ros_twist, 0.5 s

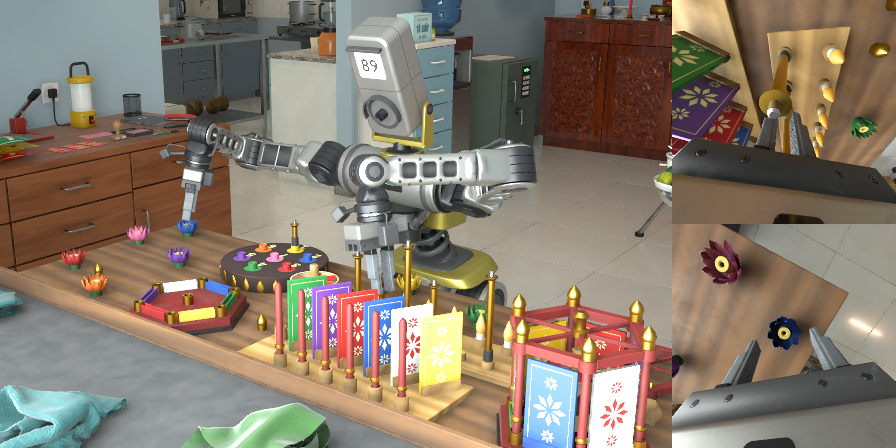R 327 -452 66, 14 -15 -98, -73 -68 0, 70. L 499 330 110, 4 21 -98, -98 21 0, 18. Base. Camera 1665 1308 680, -70 -66 -29, -68 73 -1

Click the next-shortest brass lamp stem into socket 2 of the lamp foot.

right_twist: {linear: {x: 0.000, y: 0.000, z: 0.000}, angular: {x: 0.00, y: 0.00, z: 0.00}}
right_gripper: {position: 0.070}
left_twist: {linear: {x: -0.002, y: 0.000, z: 0.038}, angular: {x: 0.00, y: -0.01, z: -0.01}}
left_gripper: {position: 0.000}
cmd_vel: {linear: {x: 0.000, y: 0.000}, angular: {z: 0.000}}
